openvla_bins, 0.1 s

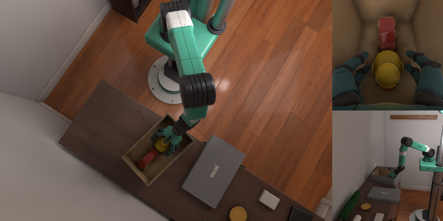R -23 181 1085, -50 57 65, -69 -72 9, 85, tips 18 -51 147, 18 50 147, -18 51 147, -18 -51 147. Camera 1140, 0 -12 -99

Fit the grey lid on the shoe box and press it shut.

128 127 122 128 128 128 171 128 128 128 128 128 128 128 128 128 128 128 128
